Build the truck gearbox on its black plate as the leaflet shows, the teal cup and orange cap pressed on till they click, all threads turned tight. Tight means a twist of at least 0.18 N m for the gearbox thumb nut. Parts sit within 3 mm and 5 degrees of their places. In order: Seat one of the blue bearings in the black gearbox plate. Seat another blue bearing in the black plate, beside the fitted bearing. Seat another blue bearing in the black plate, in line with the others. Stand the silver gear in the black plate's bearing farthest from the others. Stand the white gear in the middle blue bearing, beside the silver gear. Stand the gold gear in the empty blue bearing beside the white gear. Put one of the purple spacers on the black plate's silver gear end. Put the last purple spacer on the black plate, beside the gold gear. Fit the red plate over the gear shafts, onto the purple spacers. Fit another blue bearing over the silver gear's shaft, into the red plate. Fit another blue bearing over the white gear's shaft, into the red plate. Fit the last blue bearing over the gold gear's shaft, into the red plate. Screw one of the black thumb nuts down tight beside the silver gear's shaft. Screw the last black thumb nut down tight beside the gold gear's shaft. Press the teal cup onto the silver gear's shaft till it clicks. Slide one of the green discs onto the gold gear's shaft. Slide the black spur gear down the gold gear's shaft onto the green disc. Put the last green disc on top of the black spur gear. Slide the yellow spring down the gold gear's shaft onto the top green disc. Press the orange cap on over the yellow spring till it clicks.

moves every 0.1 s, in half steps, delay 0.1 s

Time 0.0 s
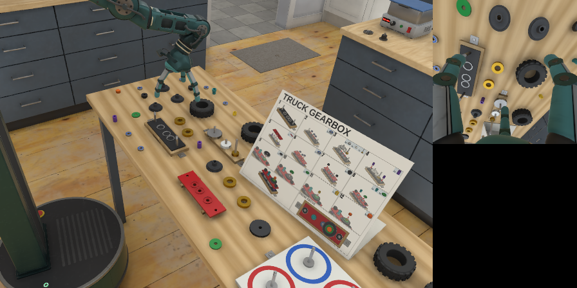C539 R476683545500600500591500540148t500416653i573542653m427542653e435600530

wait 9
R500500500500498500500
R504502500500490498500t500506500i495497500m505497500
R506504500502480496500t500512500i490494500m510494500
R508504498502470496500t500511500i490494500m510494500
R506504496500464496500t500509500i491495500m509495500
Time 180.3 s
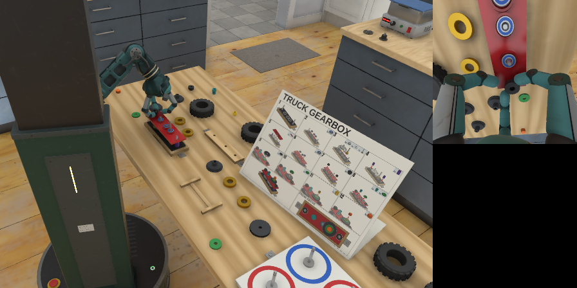C539 R456700531500600500400500507028t500479636i523514637m483510636e394671492

R476502476i494496498
R499502458t500503498i498499499
R515504459t500506497
R532502483t500506497i501501501
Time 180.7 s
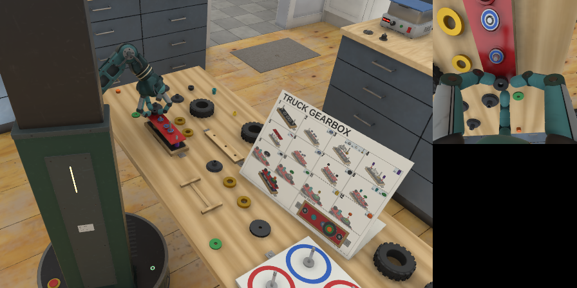C539 R453700528500600500400500506027t500475637i517510635m483510636e390671490

R534500511t500502499
R530500532m507496498
R510502535t500499501m509495497
R481502530
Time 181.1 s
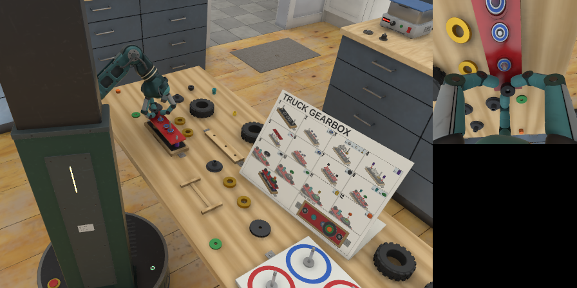C539 R458700529500600500400500506027t500480635i519511636m479512637e394671493

R462500514i495497498m501500500
R459502495i492496497
R478502475i493496497m498501501
R499504460t500504498i498499499m499501500
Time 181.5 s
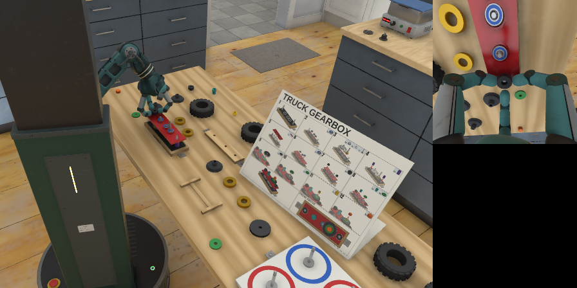C539 R453700531501600501400501506028t500474638i518510636m483510636e391671490

R516504461t500507497i501500500
R532500483t500507497
R534498509t500502499
R530500532t500499500m507496497
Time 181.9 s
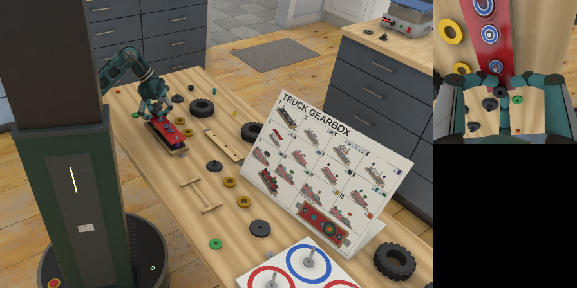C539 R455700526500600501400500506029t500480635i517510636m476514638e391671491

R508502537m509495496
R481500530
R462500514m501500500
R459502495i492495498
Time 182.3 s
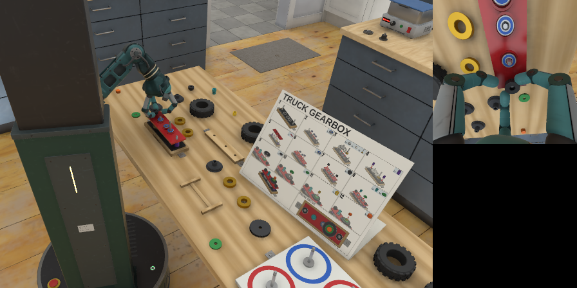C539 R457700531500600500400500507029t500479635i524514638m483510635e394671493

R476502476i493496497
R497504458t500504499i498499499m499501501
R516504461t500507498i501500500
R532500483t500507498
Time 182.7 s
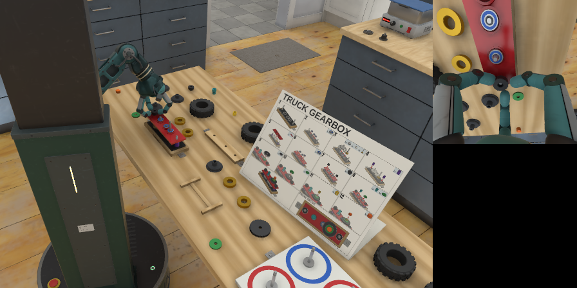C539 R453700527500600500400500506026t500476636i516510635m482511636e390671490

R536500510t500503499
R530502532t500499500m507496498
R508502535m509495496
R481500530
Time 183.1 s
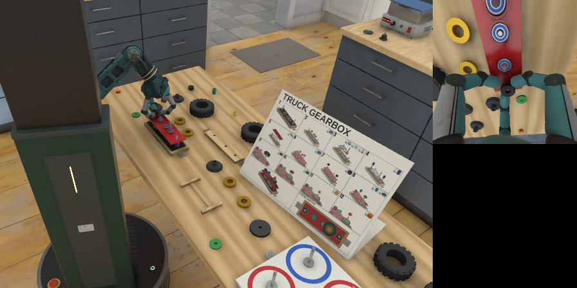C539 R458700529500600500400500506027t500480635i519511636m479512638e394671493

R464500516m501499499
R459502497i493496498m499501501
R476502476i494496497
R497504458i498499499
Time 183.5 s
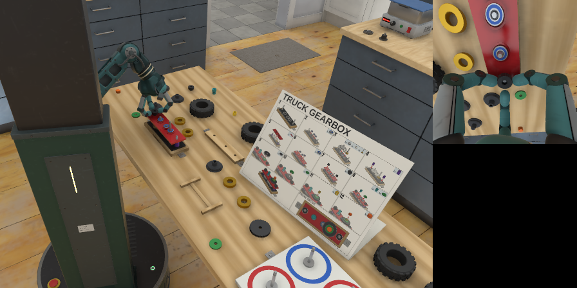C539 R453700532501600501400501506027t500475637i519511636m483510636e392671491

R517502459t500507497
R532500483t500507497i501501501
R527500506t500503499
R509500519t500500501m507496497
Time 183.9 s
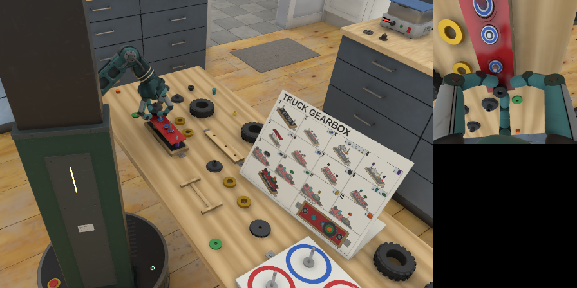C539 R455700526500600501400500506029t500480635i517510635m476514639e391671491

R495502517m509495496
Rt500499500m507496496
Rt500499500
Rm504498498
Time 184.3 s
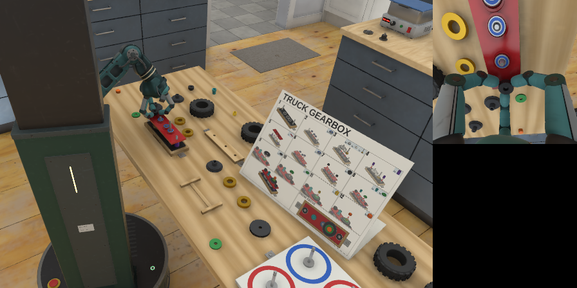C539 R455700529500600500400500507025t500480635i518510636m482510636e392671492

hold
R492500501
R476498502
R476498492m502499499
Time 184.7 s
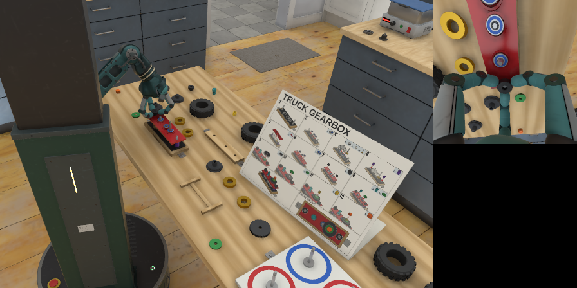C539 R455700529500600500400500507024t500479636i518510636m484509636e392671491

R494500475m498501501
R514502473t500506497
R532502487t500506497m498501501
R538502510m502499499
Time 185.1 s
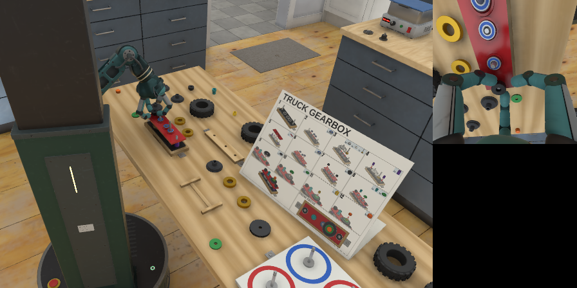C539 R454700526500600501400500506028t500478636i518510636m479512637e391671491

R532502531t500501500m505497498
R508502535t500499501m508495497
R479500530
R460500517i495497498m501499500
